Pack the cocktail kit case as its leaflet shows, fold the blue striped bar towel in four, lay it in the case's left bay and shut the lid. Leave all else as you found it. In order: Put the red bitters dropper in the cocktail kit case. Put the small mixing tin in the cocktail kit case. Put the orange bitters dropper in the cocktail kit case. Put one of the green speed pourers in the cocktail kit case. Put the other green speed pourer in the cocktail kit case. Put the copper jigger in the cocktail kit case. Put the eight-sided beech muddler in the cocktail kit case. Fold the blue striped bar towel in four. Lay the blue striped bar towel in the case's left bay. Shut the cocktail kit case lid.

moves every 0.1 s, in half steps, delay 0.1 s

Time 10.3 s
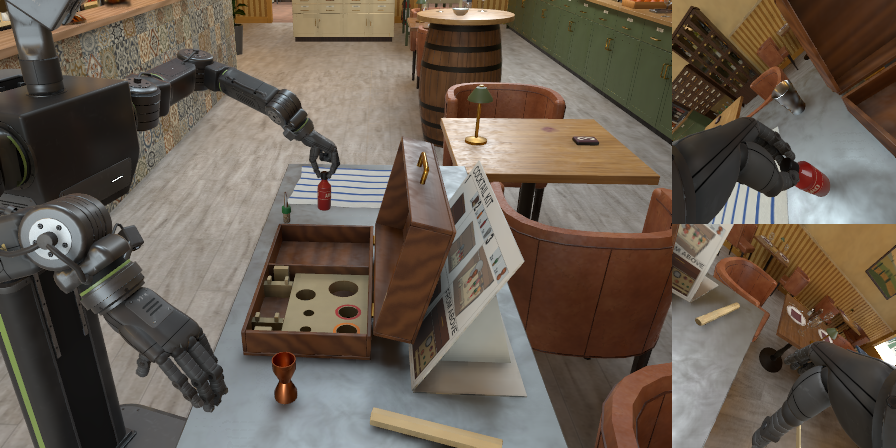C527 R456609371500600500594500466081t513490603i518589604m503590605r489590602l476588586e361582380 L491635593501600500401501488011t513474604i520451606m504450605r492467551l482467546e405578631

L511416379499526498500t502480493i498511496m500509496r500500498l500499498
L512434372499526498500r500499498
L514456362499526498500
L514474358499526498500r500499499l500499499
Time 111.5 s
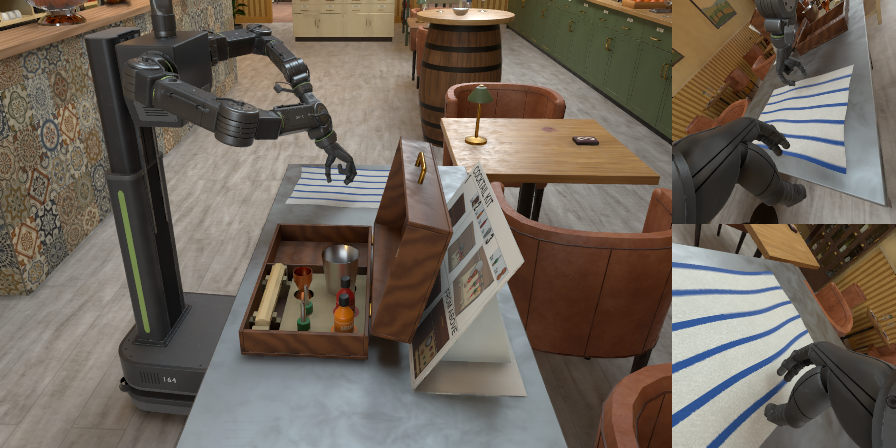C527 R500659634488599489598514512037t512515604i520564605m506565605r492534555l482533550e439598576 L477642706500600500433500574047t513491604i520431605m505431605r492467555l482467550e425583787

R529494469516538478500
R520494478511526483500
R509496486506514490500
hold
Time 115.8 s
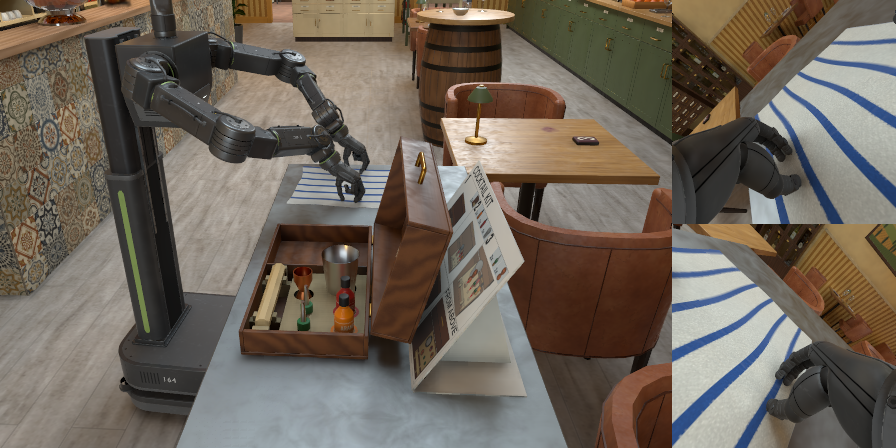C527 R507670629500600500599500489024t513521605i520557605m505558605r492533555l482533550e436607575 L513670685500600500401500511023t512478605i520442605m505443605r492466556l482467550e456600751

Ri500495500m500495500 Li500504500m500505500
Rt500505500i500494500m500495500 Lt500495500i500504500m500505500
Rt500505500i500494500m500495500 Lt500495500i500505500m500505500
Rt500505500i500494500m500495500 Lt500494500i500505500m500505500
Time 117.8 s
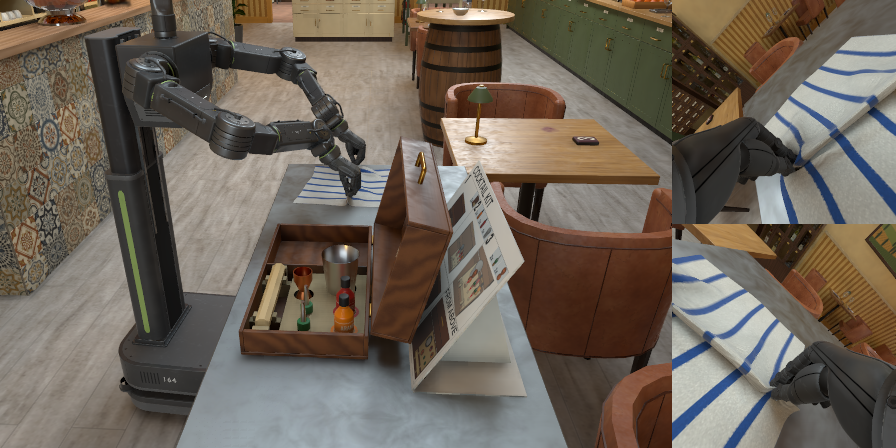C527 R507666629500600500599500490000t513534606i521542606m505542606r492533551l483533546e436604574 L512666684500600500401500510000t512461605i521460605m505463603r492466551l483467547e457598752

Rr499501498 Lr500500498l500500498
Rl500501498 Lr500499498
Ll500499499
R496496497r500501499 L499496503
R498470496501498497500r500501499l500501499 L499470503499500498500r499499499
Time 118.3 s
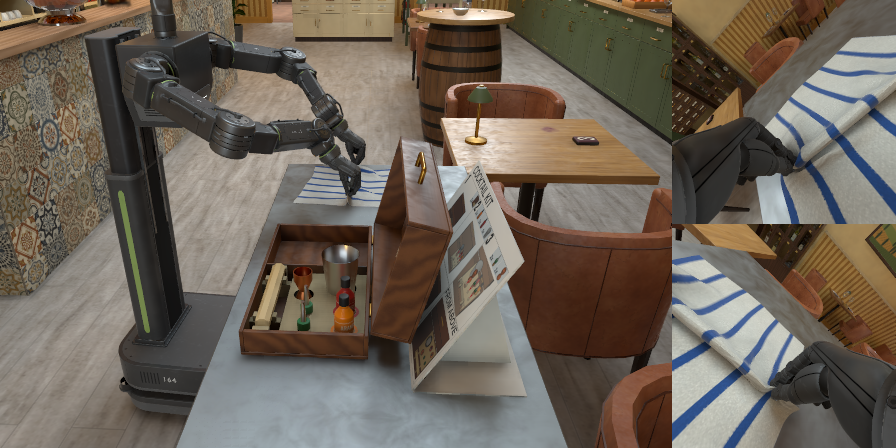C527 R507666629500600500599500490000t513534606i521542606m505542606r491534548l482534544e436604574 L512666684500600500401500510000t512461605i520461605m505462604r492466548l482467544e457598752

R498438496 L499438503499502498500l500499499e503464510
R499406498500498496500r500501499 L498406501500502496500
R496388497500498496500 L498388501500504496500t507462476r500499499
R496380497500498496500e502444483 L496380502500504496500m498516489l500499500
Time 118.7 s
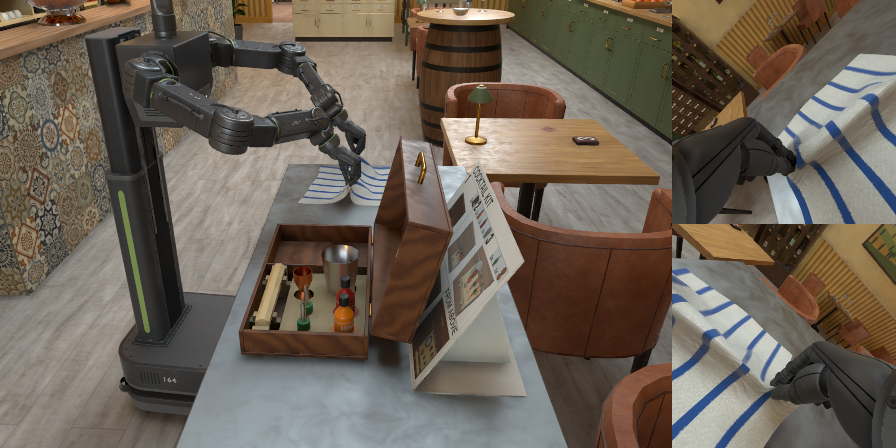C527 R507655629502600500600498491000t513534606i521542606m505542606r492535547l482535543e436601572 L512655684501600500401501511000t512461605i520461605m505462604r491465548l482466543e457593754

R496378497498498496500r500501500e504436487 L497378504500504496500
R497378499498498496500e506418490 L499378503
R497380499498496496500e504404491 L497380504500502496500
R486412498500496496500e494420488 L486412503500504496500
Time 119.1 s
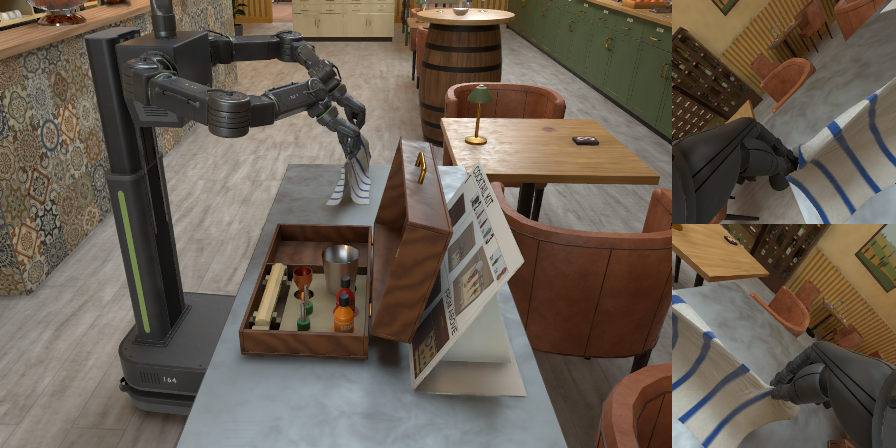C527 R507635629504600500600496492000t513534606i521542606m505542606r492536547l482535543e436590569 L513635685504600500401504513000t512461605i521460605m505462604r492464547l482465543e456584757

R469454501500494496500e489456483 L471454504499506494500
R454510502500494496500e483496477 L455510505499506494500
R445550504500494496500 L446550508499506494500
R435576505500494496500 L437576508500506496500
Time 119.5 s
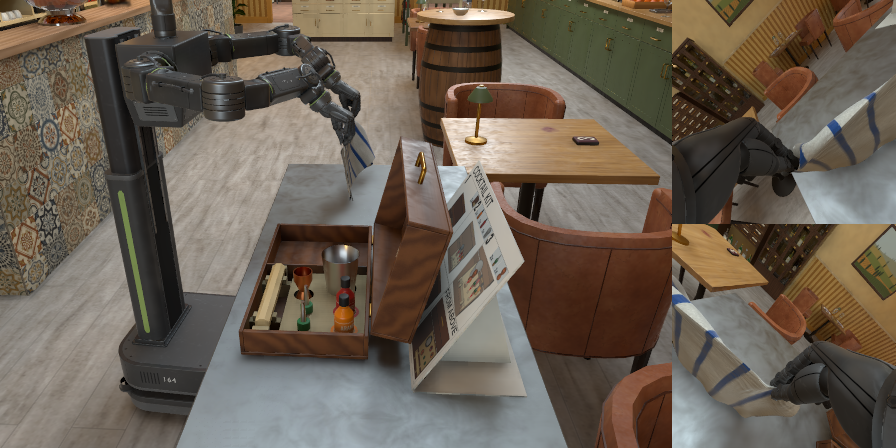C527 R502628629507600500600493495000t513534606i521542606m505542606r492536547l482535543e435580566 L508628685508600499402508516000t512461605i521460605m505462604r492464547l482465543e454580760

R429580506500494496500 L430580509498508496500
R422578507500492496500 L423580508498508496500e479538525
R421578508500492496500 L420578510498508496500e479538520
R421578508500492496500 L420578510501508497500e481536519
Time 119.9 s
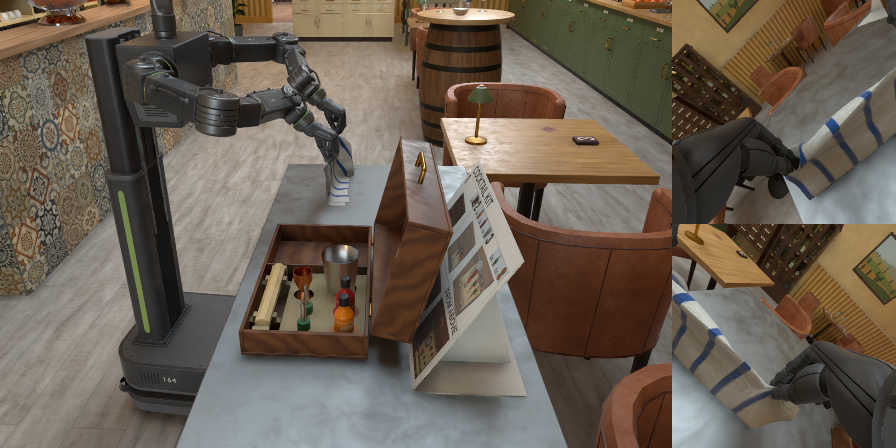C527 R491642631510599500599490499000t513534606i521542606m505542606r492536547l482535543e431588563 L496642686510599498403511520000t512461605i521460605m505462604r492464547l482465543e451587765

R421578508501492497500 L421578509501508497500
R422578507501492497500 L422578511501508497500
R421578505499492498500e475548491 L422578511498508496500
R421574505498494496500e477548494 L421572509498506496500
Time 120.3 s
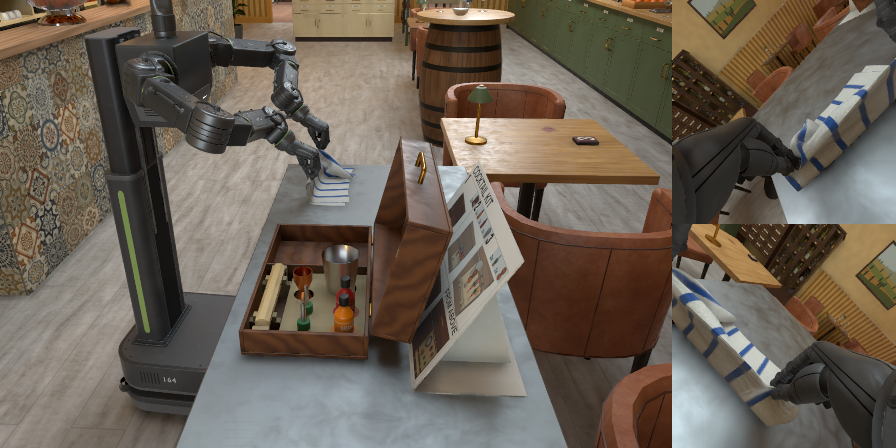C527 R478655632513599501599487504000t513535606i521542606m505542606r492536547l482535543e427596560 L483655688512599497404512524000t512461605i521460605m505462604r492464547l482465543e447594768

R422566507499494498500e478544496 L424568510499506498500i492518490
R429556506501496497500e480538497 L430556509499504498500
R437546506e481536499 L439546509
R456530503e488522499 L455530505
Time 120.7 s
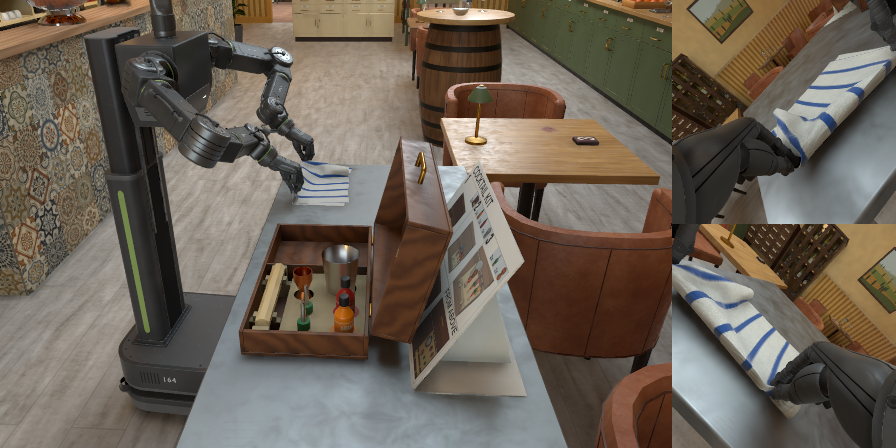C527 R465666633514599501599486507000t513535606i521542606m505542606r492536547l482535543e423604559 L471666689514599496405514527000t512461605i521459605m505462604r492464547l482465543e443601770

R476516501e493512499
hold
hold
hold
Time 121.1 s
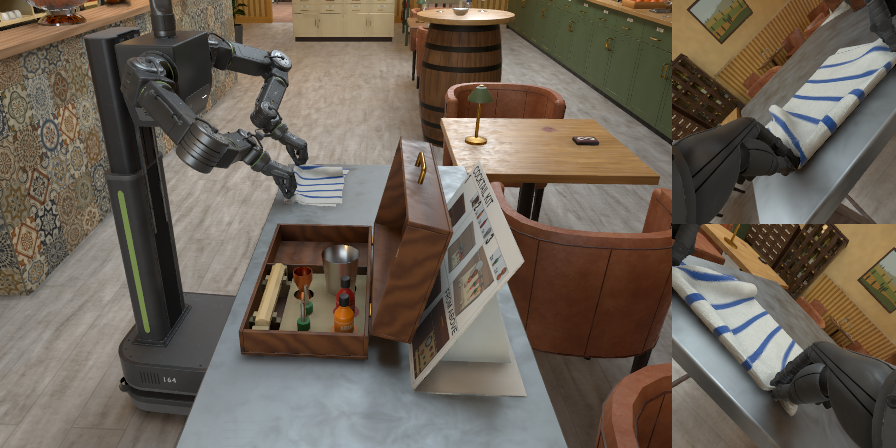C527 R461669634515599502599485507000t513535606i521542606m505542606r492536547l482535543e422607559 L467669689514599496405514527000t512461605i521459605m505462604r492464547l482465543e442604770

hold
Rt506539476i493480490m498483488 Lt506463477
Rt503527486i496490495m499492493r500499501l500500501 Lt504477488i496508496m499505495r500500501l500500501
Rt501498497i500510500m500512499r500499502l500499502 Lt501503499i500491501m501484502r500501503l500501503
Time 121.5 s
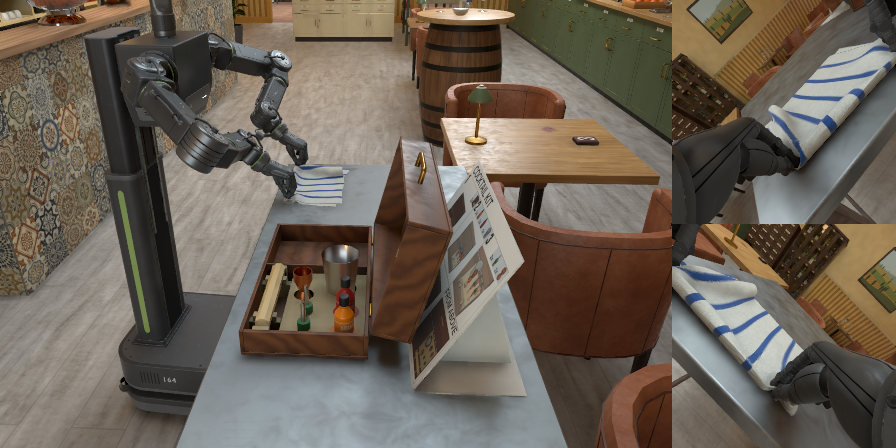C527 R461669634515599502599485507000t513535606i521542606m505542605r492536547l482535543e422607559 L467669689514599496405514527000t512461605i521459605m505462604r492464547l482465543e442604770

Rt500477499i501526501m501521500r500498507l501498506 Lt501525501i500476501m501470501r500503506l500501504
Rt500471499i500523499m502526500r500499505l500499504 Lt501534501i498475499m501473501r500502507l501502505
Ri499520498m502519500 Lt500533500i497479498m501480500
Rt500489500i499508499m501509500r500500502l500500501 Lt500515499i498490499
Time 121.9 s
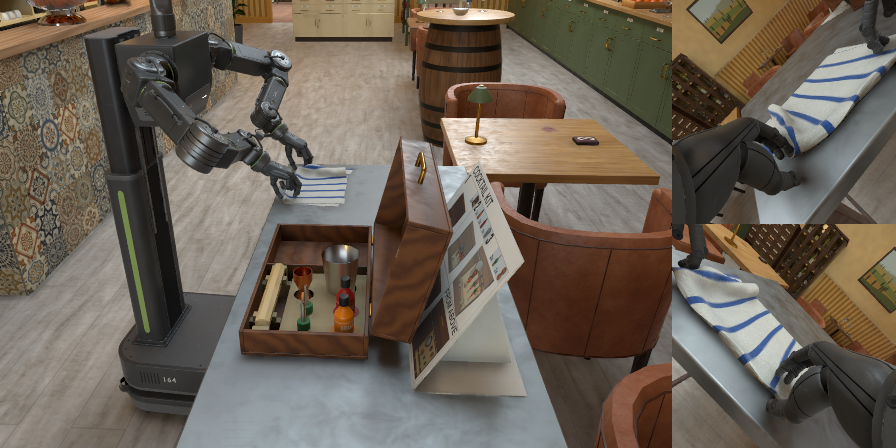C527 R461669634515599501599485507038t513515605i521565606m505565605r492534553l482533548e421607559 L467669690514599496405514527034t513483605i521436606m505435605r492467554l482467548e442604770

Ri499503500l500500501 Li499497500m500497500l500500501
Rr500500502 Lt499500500l500500501
Rt500501500i500499500l500500501 Li500501500
R497494499 L497494499t500499500
R496466500498498501500r500499501l501499501 L495466498503504501500
R499436503497492504500 L492438497504508503500
